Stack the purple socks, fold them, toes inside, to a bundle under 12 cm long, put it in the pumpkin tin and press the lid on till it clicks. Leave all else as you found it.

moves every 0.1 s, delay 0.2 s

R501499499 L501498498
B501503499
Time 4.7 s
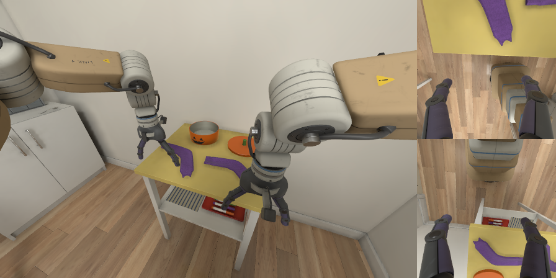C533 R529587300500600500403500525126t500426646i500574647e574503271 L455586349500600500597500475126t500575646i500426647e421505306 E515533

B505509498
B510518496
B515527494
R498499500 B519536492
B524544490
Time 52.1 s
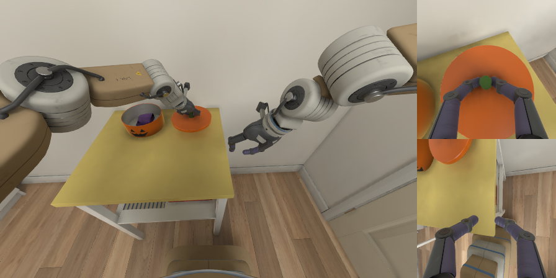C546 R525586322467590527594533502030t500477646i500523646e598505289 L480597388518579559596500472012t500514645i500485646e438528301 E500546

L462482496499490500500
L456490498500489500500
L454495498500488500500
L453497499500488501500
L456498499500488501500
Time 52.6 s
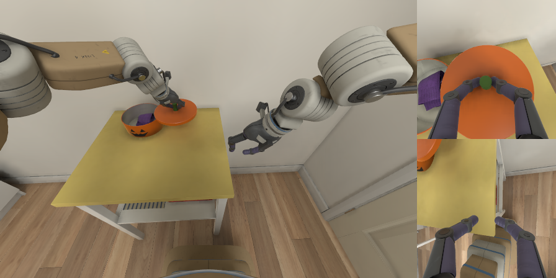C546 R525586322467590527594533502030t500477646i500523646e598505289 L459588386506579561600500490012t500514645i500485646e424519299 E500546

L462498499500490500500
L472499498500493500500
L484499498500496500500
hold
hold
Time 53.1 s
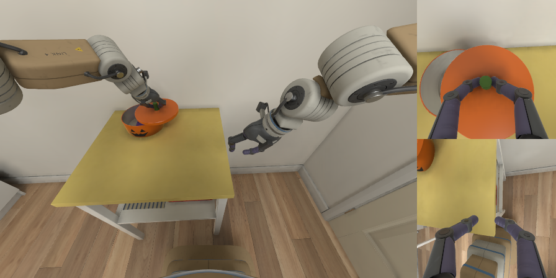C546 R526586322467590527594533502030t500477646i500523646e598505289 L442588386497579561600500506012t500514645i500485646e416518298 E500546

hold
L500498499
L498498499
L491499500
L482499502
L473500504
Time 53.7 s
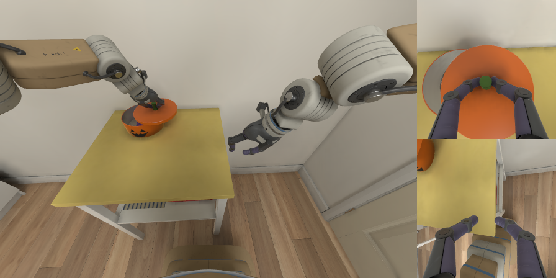C546 R525586322467590527594533502030t500477646i500523646e598505289 L441588386497579561600500506012t500514645i500485646e415518298 E500546

L470500505
L469500505
L472500504
L480503502
L487506501
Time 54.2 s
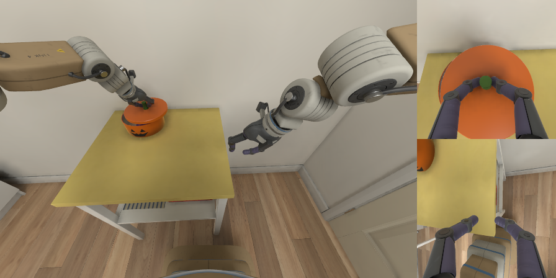C546 R525586322467590527594533502030t500477646i500523646e598505289 L428588389497579561600500506012t500514645i500485646e409519296 E500546

L494508500
L498508499
L500508498
L500507498
L500503498
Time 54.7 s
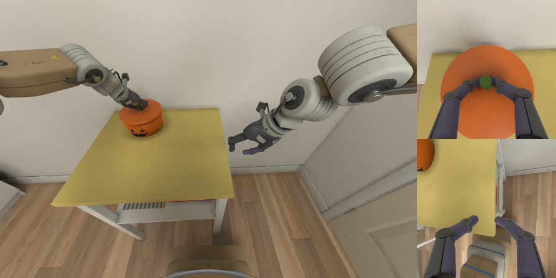C546 R526586322467590527594533502030t500477646i500523646e598505289 L422592390497579561600500506012t500514645i500485646e407522296 E500546

hold
hold
L501498499
hold
hold
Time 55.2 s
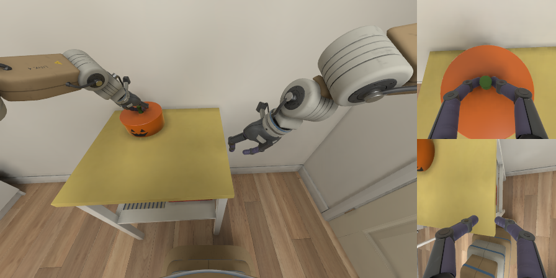C546 R525586322467590527594533502030t500477646i500523646e598505289 L421595390497579561600500506012t500514645i500485646e407524296 E500546

L500501498
L500504498
L500506498
L500506498
L500508498
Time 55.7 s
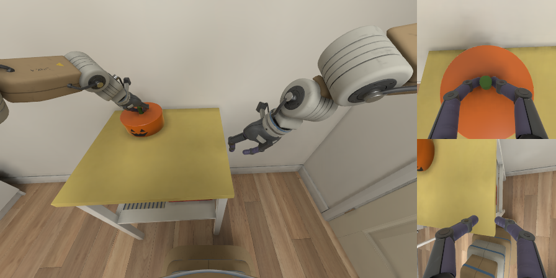C546 R525586322467590527594533502030t500477646i500523646e598505289 L421596391497579562600500506012t500513645i500485646e407524297 E500546

L500511498
L500513498
L500515497
L500516498
L499516497
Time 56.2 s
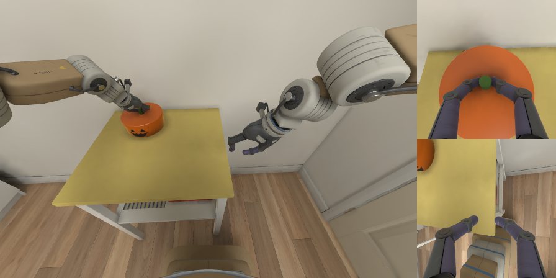C546 R525586323467590527594533502030t500477646i500523646e598505290 L421597392496578563600500506011t500513645i500485646e406526298 E500546

L499516497
hold
hold
L499507496t500489495i500518493
L498499496t500501500i500501500
L498497496498500500500t500502500i500498500
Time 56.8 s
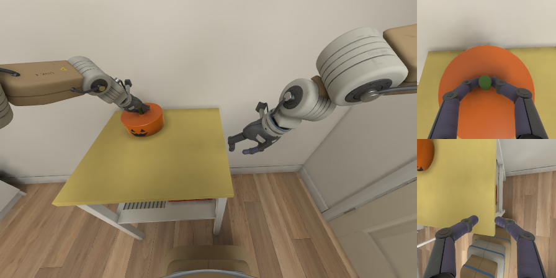C546 R525586323467590527594533502030t500477646i500523646e598505291 L421597392496578563600500506011t500513645i500485646e406526298 E500546

L499496495t500503500i500496500
L500491493t500510500i500490500
L501484490t500519500i500483500
L501480489t500516501i500487501
L501480489t500509501
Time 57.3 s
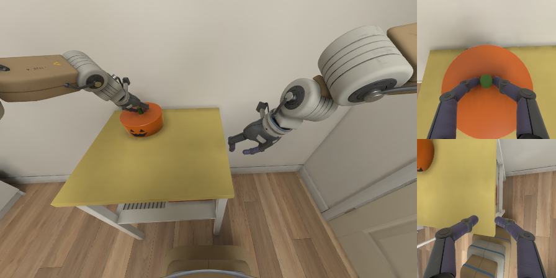C546 R526586322467590527594533502030t500477646i500523646e598505289 L421593388496579561600500506034t500525645i500475646e405522295 E500546

L501480489
L501481486
L501477482t500499500
L502473477
L502471474
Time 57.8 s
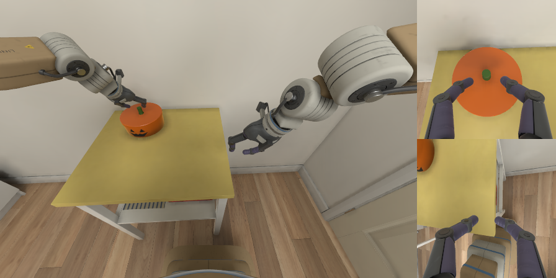C546 R526586322467591527594533502030t500477646i500523646e598505289 L422584383496579561600500506050t500534646i500468647e401517292 E500546

L502470473
L502473476
L502480482
L501488489
hold
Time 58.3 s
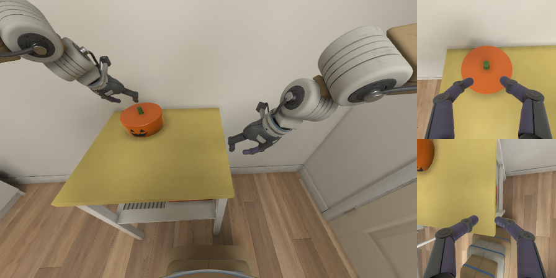C546 R526586322467590527594533502030t500477646i500523646e598505290 L422570370496579562600500506049t500533646i500468647e394507284 E500546

hold
L501499499
hold
hold
L502498499
hold
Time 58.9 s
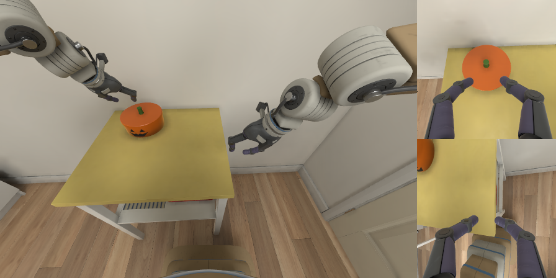C546 R526586322467591527594533502030t500477646i500523646e598505289 L423569369496579561600500506049t500533646i500468647e393506283 E500546

L502498499
hold
L501499499
hold
hold
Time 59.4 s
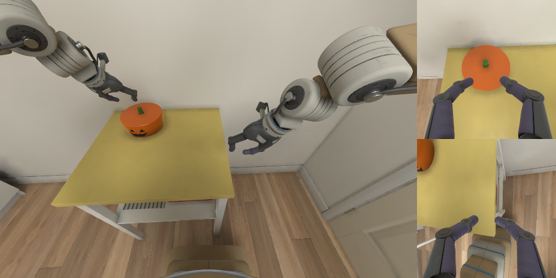C546 R525586322467591527594533502030t500477646i500523646e598505289 L423569369496579561600500506049t500533646i500468647e394506283 E500546

hold
hold
hold
hold
hold
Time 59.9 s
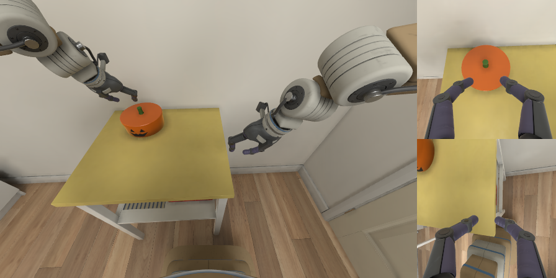C546 R526586322467591527594533502030t500477646i500523646e598505289 L423569370496579561600500506049t500533646i500468647e394506283 E500546

done
